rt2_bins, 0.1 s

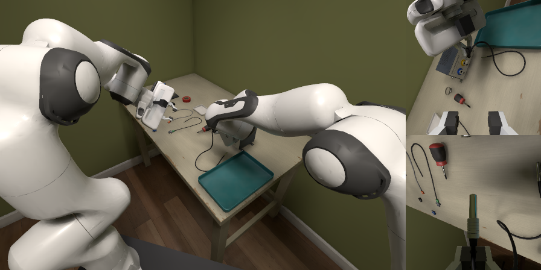R 629 143 159, 24 50 -83, -62 -58 -53, 5. L 584 333 249, 22 -80 -55, -79 19 -59, 32. Camera -81 21 725, 75 19 -64, 25 -97 0

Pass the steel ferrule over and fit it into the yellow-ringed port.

0 129 128 123 113 126 127 252 127 132 130 135 130 128 154
